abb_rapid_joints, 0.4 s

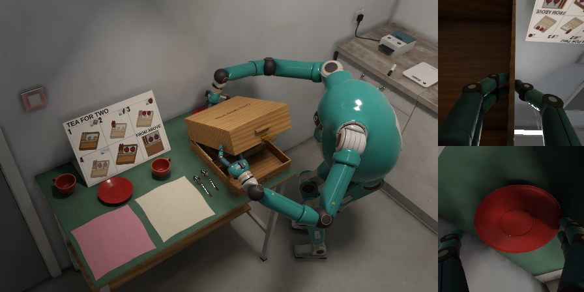R joints 96 44 -51 69 66 -88 -55, 684 -159 37, 24 3 -97, -11 99 0, 126, tips 0 -83 141, 12 82 142, -12 82 142. L joints 35 48 11 101 -43 38 14, 592 264 213, 61 -74 30, 77 64 1, 1, tips 0 10 145, 12 -8 147, -12 -8 146. Torso joints 382. Base. Camera 602 1510 1446, 0 -71 -70, -100 -6 5
T_ROB_R: MoveAbsJ [96.1,44.3,-51.1,69.2,65.9,-87.8,-54.8], vmax, fine, tool0;
T_ROB_R: g_MoveTo 126.1;
T_ROB_R: Set_thumb [0.0,-83.3,140.7];
T_ROB_R: Set_index [11.5,81.9,141.9];
T_ROB_R: Set_middle [-11.5,81.9,141.9];
T_ROB_L: MoveAbsJ [35.1,47.7,10.8,100.6,-43.0,38.2,13.8], vmax, fine, tool0;
T_ROB_L: g_MoveTo 0.7;
T_ROB_L: Set_thumb [0.0,10.0,144.9];
T_ROB_L: Set_index [11.5,-7.9,146.6];
T_ROB_L: Set_middle [-11.5,-7.7,145.7];
Set_torso [381.7];
Set_base [0.0,0.0,0.0];

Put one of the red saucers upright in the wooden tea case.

T_ROB_R: MoveAbsJ [98.3,40.1,-51.9,61.8,64.7,-86.1,-57.3], vmax, fine, tool0;
T_ROB_R: Set_thumb [0.0,-91.3,134.7];
T_ROB_R: Set_index [11.5,89.9,135.9];
T_ROB_R: Set_middle [-11.5,89.9,135.9];
T_ROB_L: MoveAbsJ [35.2,48.0,10.4,100.8,-43.2,37.9,14.3], vmax, fine, tool0;
T_ROB_L: g_MoveTo 0.0;
T_ROB_L: Set_thumb [0.0,-16.0,129.6];
T_ROB_L: Set_index [11.5,13.1,135.6];
T_ROB_L: Set_middle [-11.5,9.5,138.3];
Set_base [0.0,-0.1,0.0];
